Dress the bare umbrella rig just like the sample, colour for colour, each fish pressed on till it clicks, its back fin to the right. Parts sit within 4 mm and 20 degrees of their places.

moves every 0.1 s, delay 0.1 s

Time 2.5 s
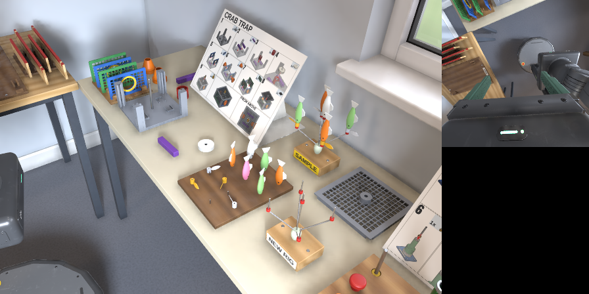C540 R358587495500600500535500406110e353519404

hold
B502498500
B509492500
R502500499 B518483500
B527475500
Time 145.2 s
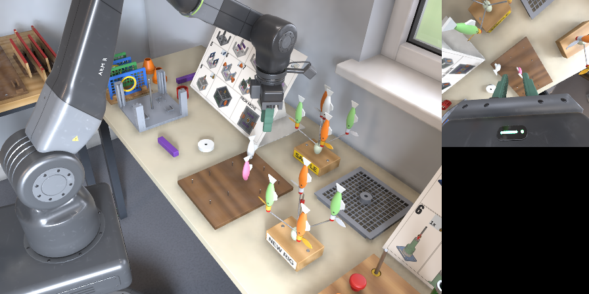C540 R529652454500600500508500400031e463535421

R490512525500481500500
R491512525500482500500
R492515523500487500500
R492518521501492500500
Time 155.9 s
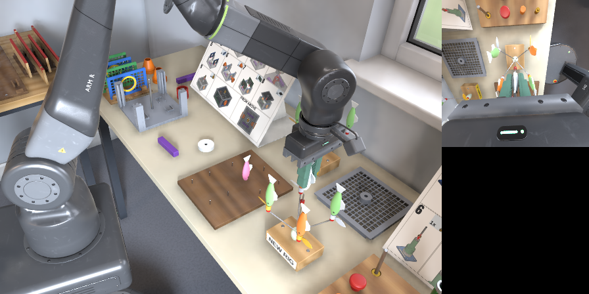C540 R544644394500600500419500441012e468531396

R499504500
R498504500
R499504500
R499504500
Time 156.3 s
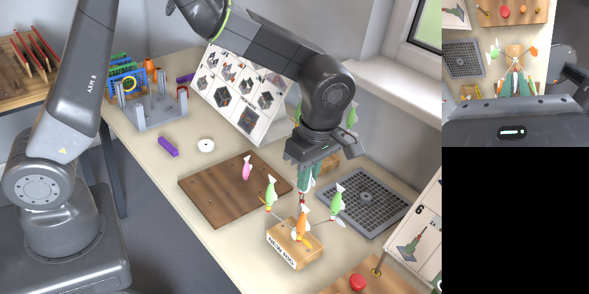C540 R544646394500600500419500441012e470532396

R499503500
R499502500
R499502500
R499503500
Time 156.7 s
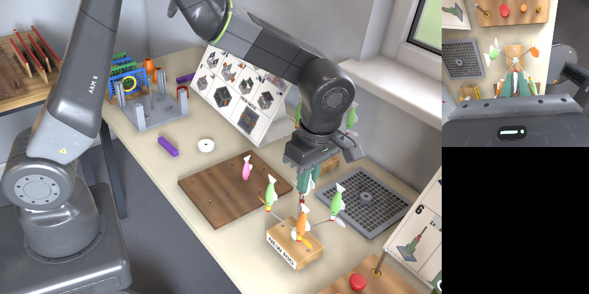C540 R544648394500600500419500441012e471533396

R499503500
R499503499
R499503499
R499504499
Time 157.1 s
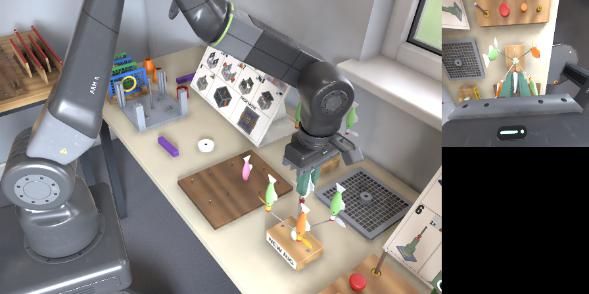C540 R544649394500600500419500441012e471533396

R499505500
R499505500
R499504500
R499503500
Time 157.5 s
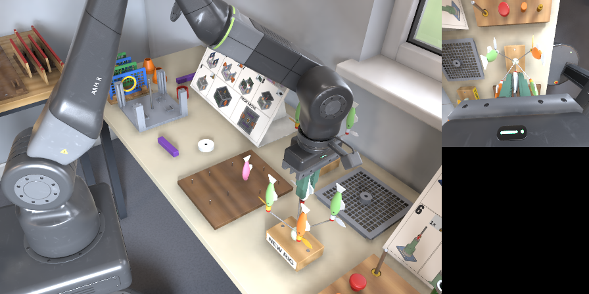C540 R544652394500600500419500441012e473534397

R499503500
R499503499
R499503499
hold
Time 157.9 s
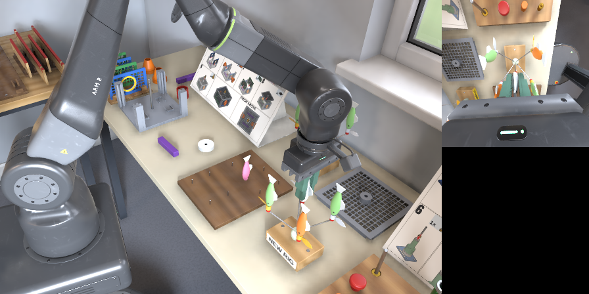C540 R544653394500600501419500441012e473534397

hold
hold
hold
hold
hold
R499502499
R499501499
R499500499
R499499499
hold
R499498499
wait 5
R499499499
R499499499499500500519
hold
hold
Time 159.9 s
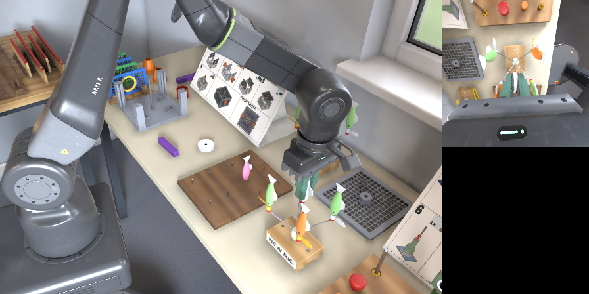C540 R544653394500600500419500441012e473534397

hold
hold
hold
R499496501
R499491501
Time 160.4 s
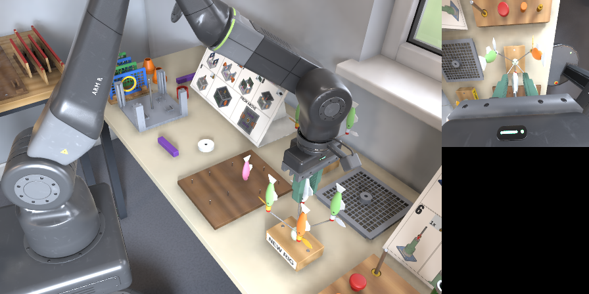C540 R544652394500600500419500441031e473534397

R500484500
R500479499
R499473500
R499468500
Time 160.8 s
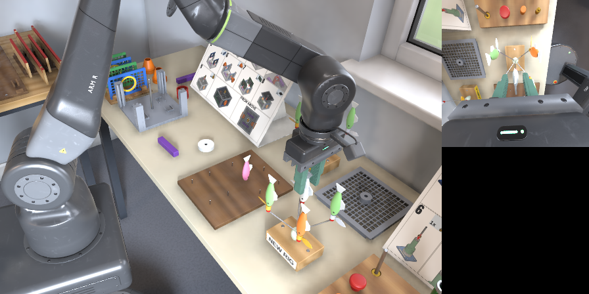C540 R544647394500600500419500441031e470532396

R499464500
R498463499500500500507
R493463500
R486466501500500500523
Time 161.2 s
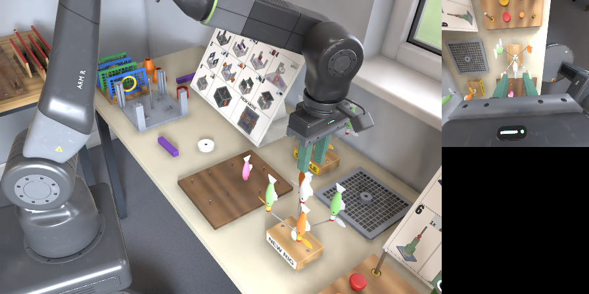C540 R544630394500600500419500441031e463529395

R476472503
R468479503500500500534
R465485504
R464490504500500500516
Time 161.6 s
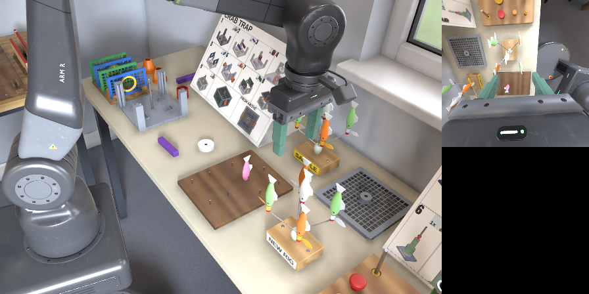C540 R533619395500600500420500441072e450524393

R463492504
R462492504500500501517
R462493504
R463494504500500500505
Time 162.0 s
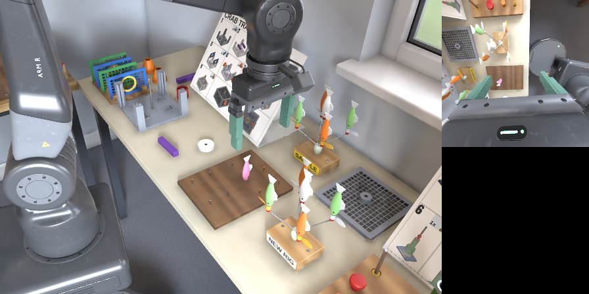C540 R517616397500600500419500441105e435520390

R464493504
R466493503
R472494502
R478495502
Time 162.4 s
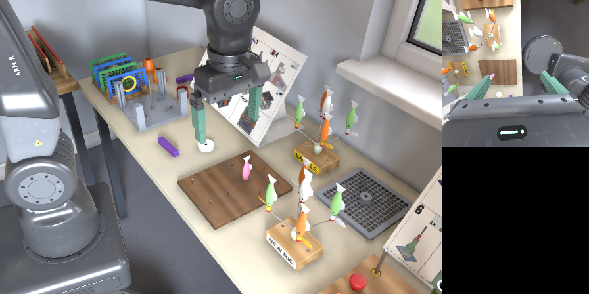C540 R502613398501600500419500441110e419519386

R484496501
R490498501
R495499501
hold
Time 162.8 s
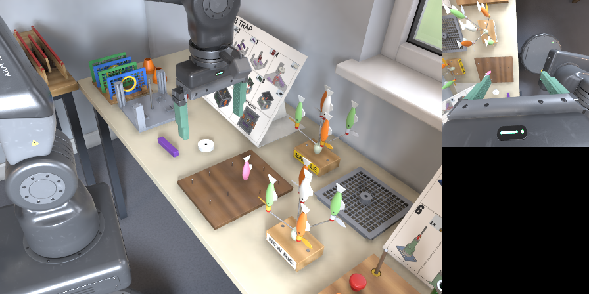C540 R497612399501600500419500441110e412519383

R500500500
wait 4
R501501500
hold
hold
